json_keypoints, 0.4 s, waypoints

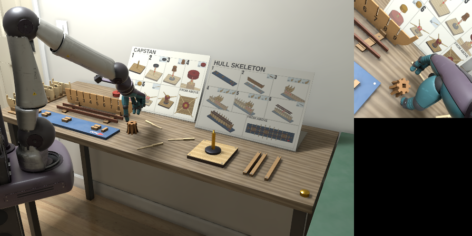R 430 138 878, 0 0 -100, 71 70 0, 64, tips 15 7 124, 24 86 125, 6 87 125, -10 40 66, -21 39 59. Base. Camera 28 -1144 1439, 39 83 -40, 90 -43 -1
{"arm": {"points": [429.5, 138.2, 998.5, 399.5, 108.6, 878.4, 459.5, 168.0, 878.5], "thumb": [15.3, 6.9, 124.3], "index": [23.7, 85.9, 125.4], "middle": [5.8, 86.7, 125.4], "ring": [-9.6, 40.0, 65.9], "little": [-21.4, 39.3, 59.1]}, "base": [0.0, 0.0, 0.000]}

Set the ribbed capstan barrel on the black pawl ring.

{"arm": {"points": [428.8, 139.2, 959.7, 403.2, 113.9, 839.7, 454.6, 164.7, 839.8], "thumb": [15.4, 14.4, 124.3], "index": [23.6, 81.2, 125.4], "middle": [6.6, 82.0, 125.4], "ring": [-9.6, 39.9, 65.9], "little": [-21.2, 39.3, 59.1]}, "base": [0.0, -0.2, 0.000]}
